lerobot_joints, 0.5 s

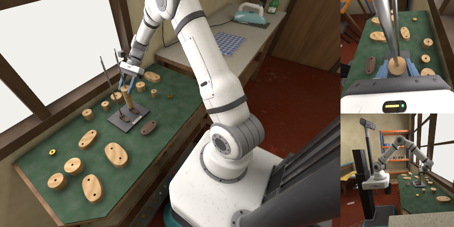R joints 20 41 94 42 73 41, 588 -43 931, -6 71 -71, 100 9 0, 47. Torso joints 481. Base. Camera 48 319 1443, 40 -53 -75, -81 -58 -2
{"j1.pos": 20.3, "j2.pos": 41.2, "j3.pos": 94.4, "j4.pos": 42.0, "j5.pos": 73.0, "j6.pos": 41.2, "grip.pos": 42, "t1.pos": 480.8, "forward.pos": 0.0, "left.pos": 0.0, "turn_left.pos": 0.0}

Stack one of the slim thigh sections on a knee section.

{"j1.pos": 20.3, "j2.pos": 41.4, "j3.pos": 94.3, "j4.pos": 42.0, "j5.pos": 72.9, "j6.pos": 41.1, "grip.pos": 56, "t1.pos": 480.7, "forward.pos": 0.0, "left.pos": 0.0, "turn_left.pos": 0.0}
